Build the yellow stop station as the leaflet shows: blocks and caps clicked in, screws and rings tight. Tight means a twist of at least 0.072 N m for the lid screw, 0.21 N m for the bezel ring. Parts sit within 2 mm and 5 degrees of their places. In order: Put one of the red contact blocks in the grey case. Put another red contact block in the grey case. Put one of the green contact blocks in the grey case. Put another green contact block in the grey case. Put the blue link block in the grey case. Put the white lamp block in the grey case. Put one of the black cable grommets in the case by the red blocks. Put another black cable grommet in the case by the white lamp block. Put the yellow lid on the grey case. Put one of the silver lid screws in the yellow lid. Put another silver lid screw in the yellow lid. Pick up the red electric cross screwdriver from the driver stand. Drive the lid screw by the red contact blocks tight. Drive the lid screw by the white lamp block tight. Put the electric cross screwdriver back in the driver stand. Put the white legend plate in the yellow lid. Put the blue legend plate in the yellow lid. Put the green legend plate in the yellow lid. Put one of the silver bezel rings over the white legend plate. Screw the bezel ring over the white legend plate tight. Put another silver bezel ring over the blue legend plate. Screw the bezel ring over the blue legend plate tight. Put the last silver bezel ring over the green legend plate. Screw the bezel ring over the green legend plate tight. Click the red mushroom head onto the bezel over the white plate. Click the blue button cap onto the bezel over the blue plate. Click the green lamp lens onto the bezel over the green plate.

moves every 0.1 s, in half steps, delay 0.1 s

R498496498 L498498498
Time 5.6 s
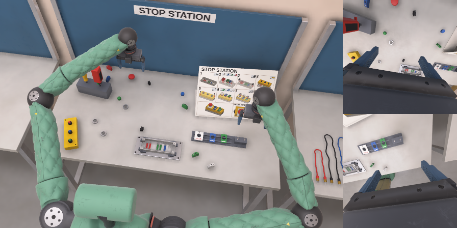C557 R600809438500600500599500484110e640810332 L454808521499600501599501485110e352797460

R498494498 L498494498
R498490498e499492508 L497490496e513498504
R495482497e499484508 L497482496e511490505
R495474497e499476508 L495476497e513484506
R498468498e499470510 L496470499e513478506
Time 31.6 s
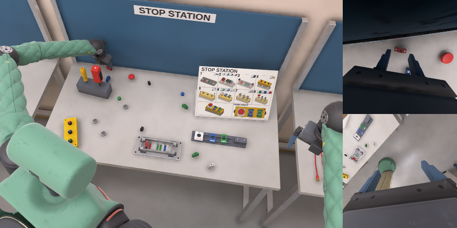C557 R612719356500600500581500441110e599720243 L407867578512596524589500454048e320756484

L503504504
L507512505
L505516503
L500518500
L497518496
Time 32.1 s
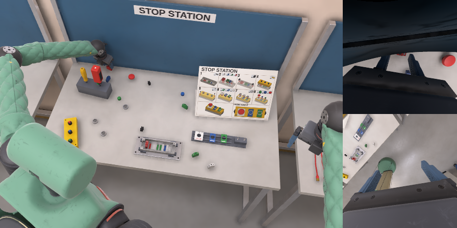C557 R612719356500600500581500441110e599720243 L407871579512596523589500454048e323758485

L499516496
L500508498
L500502498500500500477
L498500498
hold
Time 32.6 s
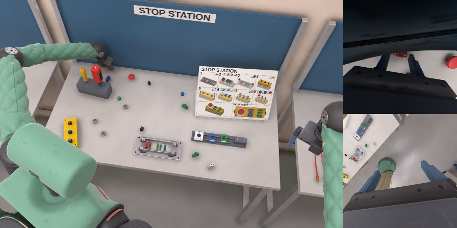C557 R612719356500600500581500441110e599720243 L407874579512596523589500454044e324760486

hold
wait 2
L500494498
L499484496e515492506
L497472494e509488505
L495452491
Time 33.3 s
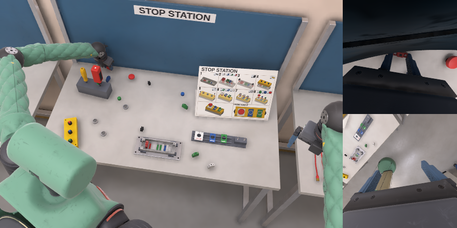C557 R612719356500600500581500441110e599720243 L407873579512596524589500454035e323757486

L496442484500496500500
L516434484500484500500
L540440482500470502500
L577454477500462502500
L607468468500460500500e581490533
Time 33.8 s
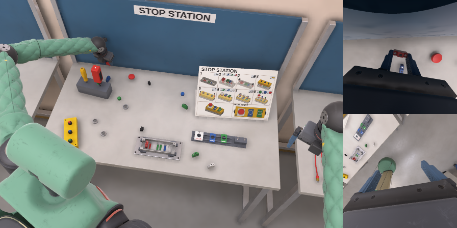C557 R612719356500600500581500441110e599720243 L413858575508596525595501468035e323752486

L620484463500462500500e596494535
L615494457500462500500e600502532
L603496447500462500500e595504527
L595494430500462500500e586506522
L577494414500462498500e571502516
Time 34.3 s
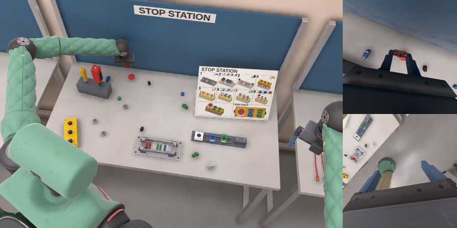C557 R613719356500600500581500441110e599721243 L444855564498596526600501505035e344750493

L570496395500460498500
L560496386500462500500
L549504378498462500500
L543500375498460500500
L531498378500462500500e550508507
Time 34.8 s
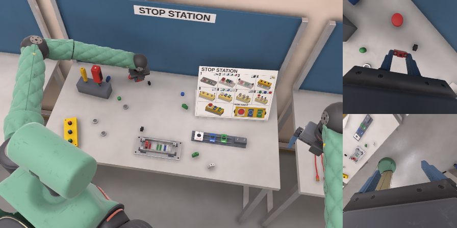C557 R612719356500600500581500441110e599720243 L462855534489596524592500540035e355751495

L526498371500462500500e545508506
L522498372498462500500e547510505
L519498368498460500500
L521500362498460500500
L522498361500462500500
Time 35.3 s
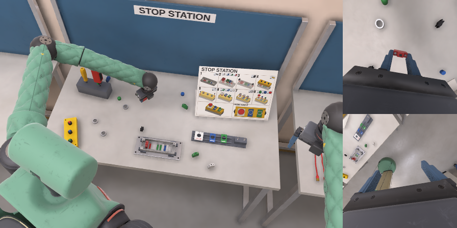C557 R612719356500600500581500441110e599720243 L470855499481596519571500571035e364753497

L522500361500462500500
L519498364498460498500e564526499
L518496360498460498500e568524498
L518498370500462500500
L517508378500462500500
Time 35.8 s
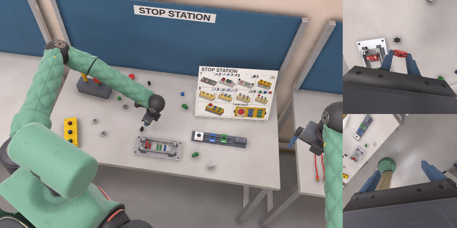C557 R612719356500600500581500441110e599720243 L477855461476596511541500591035e380759497

L514520401498460500500
L508532428498464500500
L503536461498478500500
L498534488500492498500
L496528501
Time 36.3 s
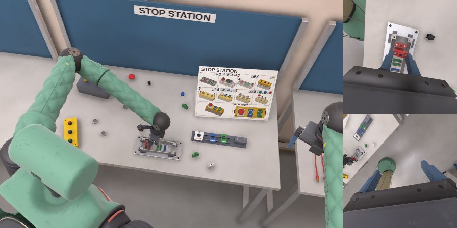C557 R612719356500600500581500441110e599720243 L480863442473596503514501599035e388769495

L496520503
L498512500
L498508500
L498504500
hold
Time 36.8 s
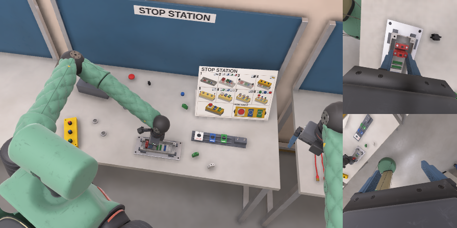C557 R612719356500600500581500441110e599720243 L480868442474596503513500599035e388772494

hold
L496498501
hold
hold
hold
hold
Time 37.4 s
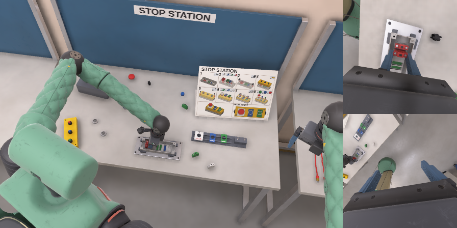C557 R612719356500600500581500441110e599720243 L480868442474597503513500599035e388772494

hold
L496498501
hold
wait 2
L496506501
L496512501e512504498
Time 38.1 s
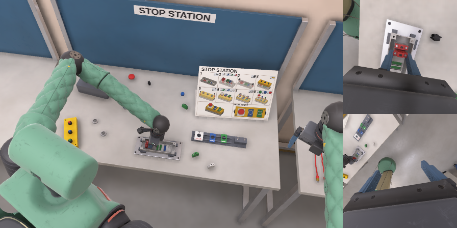C557 R612719356500600500581500441110e599720243 L480869442474597503513500599035e388772494

L496508501
L498502502
L496502501
L492500499
L492500497
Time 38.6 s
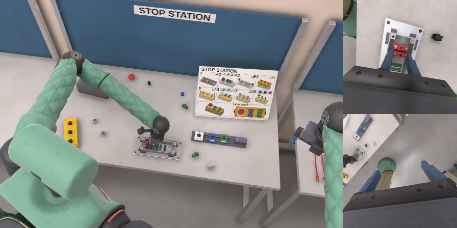C557 R612719356500600500581500441110e599720243 L479870443474597503513500599035e388772494

L495500497
L499500496
L500500498
L500502500
L498504502
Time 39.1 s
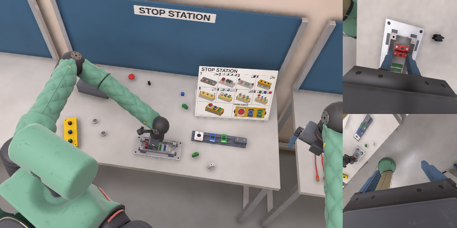C557 R612719356500600500581500441110e599720243 L479871442474596503514500599035e388773494

L496506501
L494512501
hold
hold
hold
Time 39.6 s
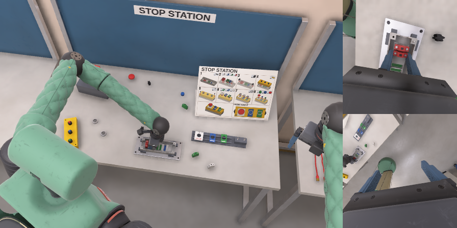C557 R612719356500600500581500441110e599720243 L479871442474596503514500599035e388773494

L496508501
L496504501500500500514
L496504501500500500504
hold
hold
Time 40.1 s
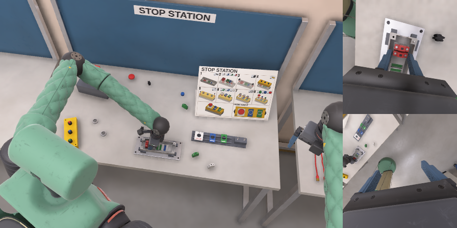C557 R612719356500600500581500441110e599720244 L479872443473596503514500599039e388773494

hold
hold
L498494498
L498484498
L498474498
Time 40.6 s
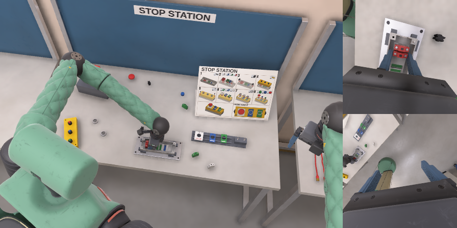C557 R612719356500600500581500441110e599720243 L479871442474596503513500599039e388773494

L498466498
L500460498500502498500
L521456493495512495500
L547460487493524493513
L578470483491538491500e570490492
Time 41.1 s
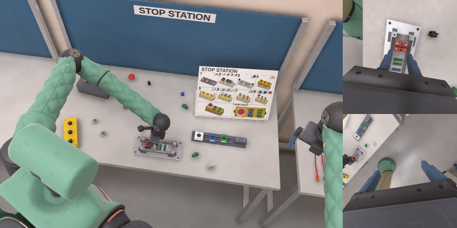C557 R612719356500600500581500441110e599720243 L485861441477597503523502597039e391768495

L598484478488546490500e583494488
L607490472488550490500
L603494473490550489500
L602496475492548489500
L606500479492550487500
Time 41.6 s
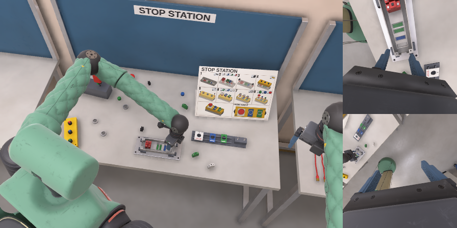C557 R613719356500600500581500441110e599720243 L514859435487599502564507576052e413768491

L604504481494550489500
L602508479494550489500
L581520484496542486500
L557532490498532486500
L528532496499518492500
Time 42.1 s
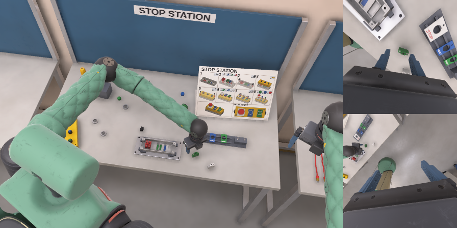C557 R613719356500600500581500441110e599720243 L538864431498600500590502544052e429772484

L504526497e515516490
L496516501
L496506501
hold
hold
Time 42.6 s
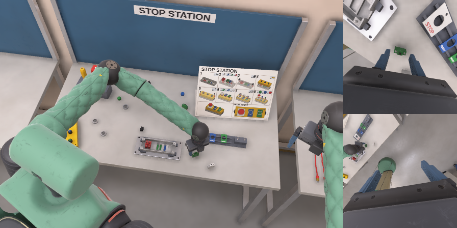C557 R612719356500600500581500441110e599720243 L539868431499600500591501542052e431774483

hold
hold
L498508498500502498500
L500518498500504498500
L498522498500504500500
